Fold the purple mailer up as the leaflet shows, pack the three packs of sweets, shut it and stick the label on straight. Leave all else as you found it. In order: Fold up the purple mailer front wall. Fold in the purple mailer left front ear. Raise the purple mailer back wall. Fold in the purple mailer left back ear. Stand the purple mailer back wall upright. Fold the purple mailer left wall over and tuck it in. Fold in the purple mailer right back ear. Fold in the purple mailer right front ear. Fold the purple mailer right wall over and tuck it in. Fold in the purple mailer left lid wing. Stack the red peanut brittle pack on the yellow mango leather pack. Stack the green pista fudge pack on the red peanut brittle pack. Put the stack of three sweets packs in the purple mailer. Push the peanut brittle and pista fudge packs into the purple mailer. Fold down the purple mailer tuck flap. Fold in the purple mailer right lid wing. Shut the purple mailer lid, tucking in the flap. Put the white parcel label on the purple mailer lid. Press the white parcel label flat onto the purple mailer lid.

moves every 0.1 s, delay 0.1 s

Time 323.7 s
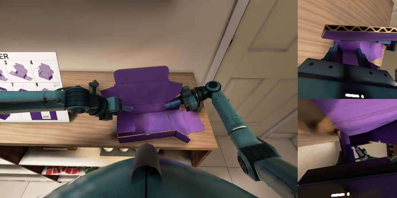C548 R518619349407534488512499401002e576599281 L474615336537581545592462492057e385548287 E499548

L499515500509491516488
L496514499508491514500
L495512498506493512489e521509514
L492510498504493511500e517506511
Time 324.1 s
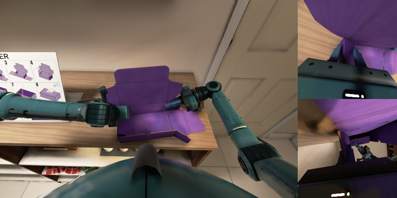C548 R519619349407534488512499401002e577598281 L472620336509579560599486503038e395554294 E499548

L491507497502493510490
L490506497500495507470
hold
hold
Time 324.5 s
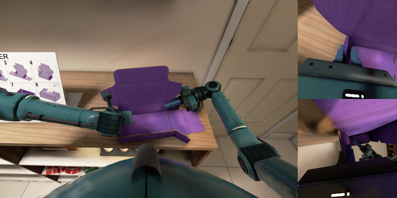C548 R518619349407534488512499401002e576599281 L470622335493576565599499511017e401556298 E499548

L499504499499500501500
L500504499
hold
hold
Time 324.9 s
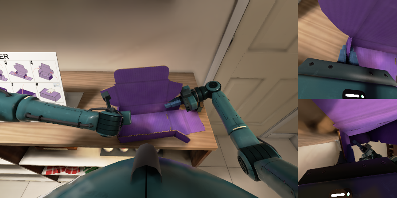C548 R518619349407534488512499401002e577599281 L469622335493575565599499512009e401556298 E499548

hold
hold
L500508499498501501507
L500513499
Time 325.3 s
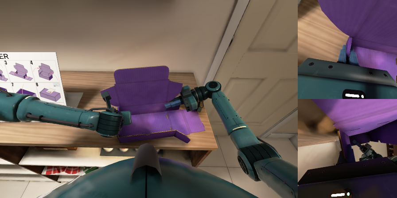C548 R518619349407534488512499401002e577599281 L469622335492575565599499513008e401556298 E499548

L499517499
L499520499
L498521499
L498521499
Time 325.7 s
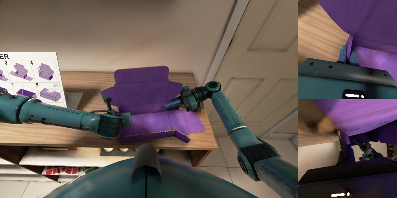C548 R518620349407534488512499401002e576599281 L469624336492575566599499513009e402558298 E499548

L497523499
L497525499
L497525499
hold
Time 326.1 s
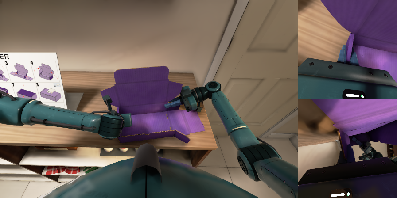C548 R518620350407534489512499401002e576599282 L469626336492576564599499513009e401559298 E499548

hold
hold
hold
hold
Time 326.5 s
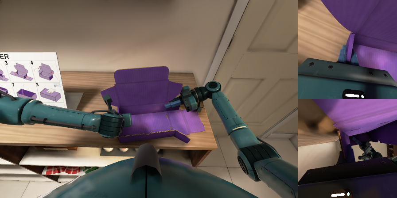C548 R518620350407534489512500401002e576599282 L469627336492577563599499513009e401559298 E499548

L497521501502501501490
hold
hold
hold
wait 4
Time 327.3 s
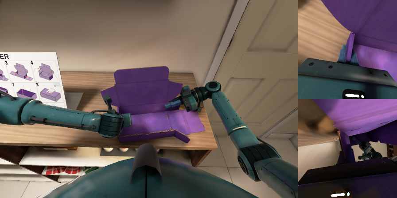C548 R518620350407534489512500401002e576599282 L469627336493578563599499513008e401559298 E499548

hold
L496521501502501502509
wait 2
L496520501502501501509
hold
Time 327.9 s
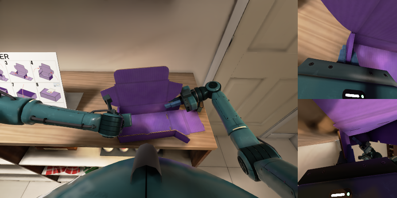C548 R518620350407534489512500401002e576599282 L469627335493578562599499513009e401559298 E499548

L496519501503501502500
hold
hold
hold
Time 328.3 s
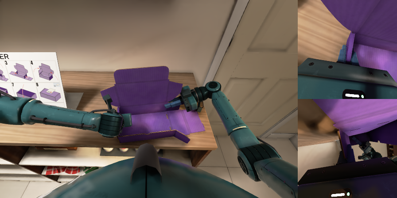C548 R518620349407534488512499401002e576599281 L469627335493579562599499513010e401559298 E499548

hold
hold
hold
hold
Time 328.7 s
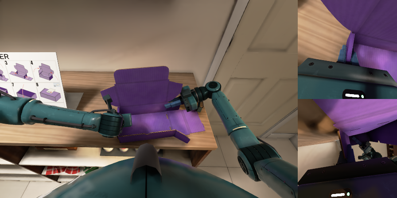C548 R518620349407534488512499401002e576599282 L469627335493578562599499513010e401559298 E499548

hold
hold
L496510501503501502490e501503500
R499501502501501500510 L496503501e500499501
